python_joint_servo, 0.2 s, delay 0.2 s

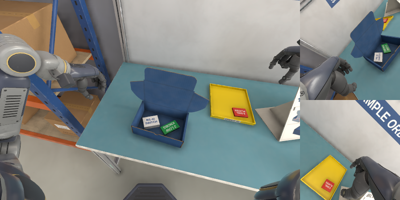R joints 77 84 -61 80 75 -81 5, 510 -489 1195, 0 0 -100, 99 -12 0, 48, tips 15 4 124, 15 90 126, 6 44 74, -10 40 66, -21 39 60. L joints 54 63 -47 116 71 -101 7, 432 198 1169, 0 0 -100, -82 57 0, 36, tips 15 -21 124, 21 -73 125, 4 -72 125, -13 -73 121, -27 -74 109. Torso joints 679. Base. Head 0 52. Camera 109 -1 1533, 62 0 -79, 0 -100 0
right.servo_j([1.351, 1.474, -1.061, 1.404, 1.314, -1.409, 0.089])
right.gripper.move(0.048)
right.move_thumb(0.015, 0.004, 0.124)
right.move_index(0.015, 0.090, 0.126)
right.move_middle(0.006, 0.044, 0.074)
right.move_ring(-0.010, 0.040, 0.066)
right.move_little(-0.021, 0.039, 0.060)
left.servo_j([0.948, 1.098, -0.822, 2.028, 1.244, -1.770, 0.128])
left.gripper.move(0.036)
left.move_thumb(0.015, -0.021, 0.124)
left.move_index(0.021, -0.073, 0.125)
left.move_middle(0.004, -0.072, 0.125)
left.move_ring(-0.013, -0.073, 0.121)
left.move_little(-0.027, -0.074, 0.109)
torso.move(0.679)
base.move(0.000, 0.000, 0.000)
head.move(0.003, 0.903)

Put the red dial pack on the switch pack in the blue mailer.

right.servo_j([1.387, 1.286, -1.180, 1.430, 1.178, -1.256, 0.055])
right.gripper.move(0.047)
right.move_middle(0.006, 0.044, 0.075)
left.servo_j([0.950, 1.093, -0.825, 2.030, 1.240, -1.768, 0.126])
left.gripper.move(0.037)
left.move_little(-0.028, -0.075, 0.109)
torso.move(0.681)
